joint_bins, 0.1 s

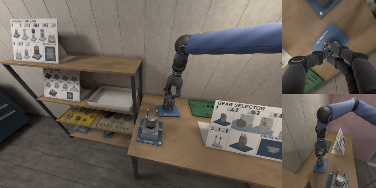R joints 114 25 -107 106 -77 19 119, 726 -51 1002, 0 1 -100, 63 78 0, 0, tips 0 -12 176, 15 12 179, -15 5 176. Torso joints 624. Base. Camera 140 19 1452, 76 21 -62, 27 -96 0

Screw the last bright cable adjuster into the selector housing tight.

129 127 127 128 128 129 110 11 128 126 128 128 130 128 128 131 128 128 128 128 128
